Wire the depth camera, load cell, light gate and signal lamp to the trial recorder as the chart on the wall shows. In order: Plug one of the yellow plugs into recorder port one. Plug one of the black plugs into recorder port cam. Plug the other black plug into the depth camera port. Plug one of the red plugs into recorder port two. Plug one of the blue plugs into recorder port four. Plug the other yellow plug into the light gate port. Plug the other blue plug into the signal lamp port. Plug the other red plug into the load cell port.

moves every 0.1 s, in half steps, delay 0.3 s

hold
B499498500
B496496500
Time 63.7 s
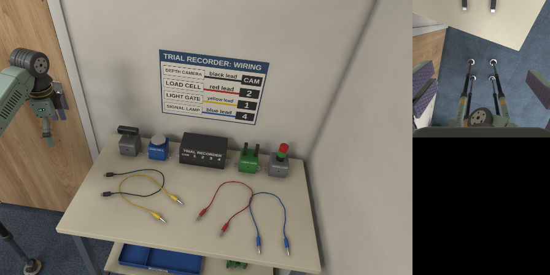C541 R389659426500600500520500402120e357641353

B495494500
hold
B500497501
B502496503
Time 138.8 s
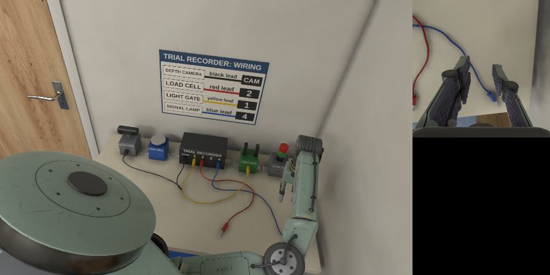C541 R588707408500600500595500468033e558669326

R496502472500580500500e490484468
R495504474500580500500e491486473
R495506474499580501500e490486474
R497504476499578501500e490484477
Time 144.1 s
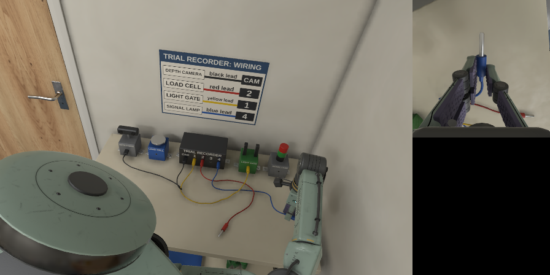C541 R586710393500600500458500409013e555666309

R503500554501422499500e509510551
R502500555501420499500e508512553
R503500557500420500500e505510558
R503500557500420500500e502510558
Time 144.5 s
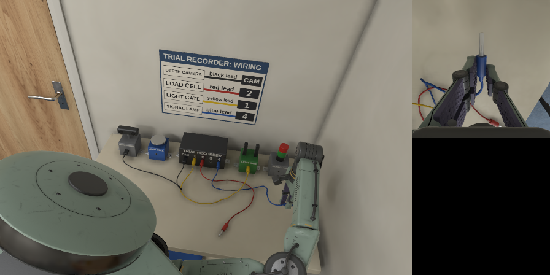C541 R587710405500600500513500401013e558669320

R505504558500420497500e500508559
R504508561500422497500e497510559
R504514564501422499500e496512561
R504522564500426500500
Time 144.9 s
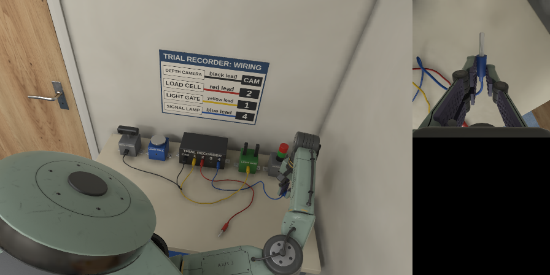C541 R588710416499600500565500424013e559672333

R505530558501438499500
R505534550501450499500
R504536537501468499500
R503530524
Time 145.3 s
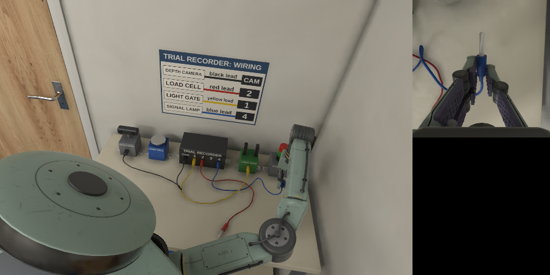C541 R589713429499600499595500468013e558674346

R501516510
R500506503
hold
R500500500
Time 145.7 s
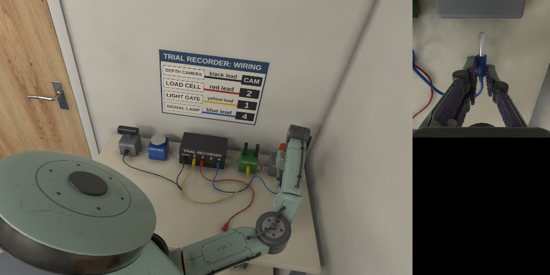C541 R590720436500600500599500487013e557678354

hold
R500498503500498500500
R500500506
R500500508
R500500508
R501500510
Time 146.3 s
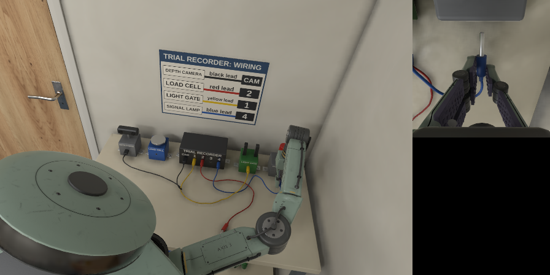C541 R590720436500600500599500487013e557679354

R501500510
R501500510
R501500510
R502500511
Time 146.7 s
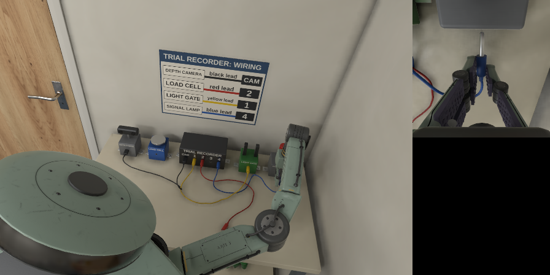C541 R590720438500600500599500487013e557679356

R501500513
R501498513
R502498511
R502498511
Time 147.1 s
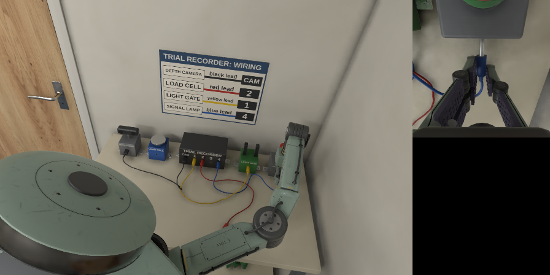C541 R590720440500600500599500487013e556679359

R501498513
R501500516
R502500514
R502498514
